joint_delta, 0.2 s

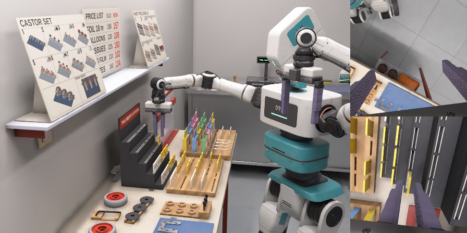R joints 114 62 -112 73 -79 92 -41, 501 -476 174, 0 0 -100, 78 -63 0, 22. L joints 163 49 -122 94 -44 115 -138, 330 300 444, 0 0 -100, 0 100 0, 128. Torso joints 384. Base. Camera 1277 1258 807, -43 -86 -27, -89 45 -1

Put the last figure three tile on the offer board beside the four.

R516507507520499519515500 L500500500500500500500500 B500500500
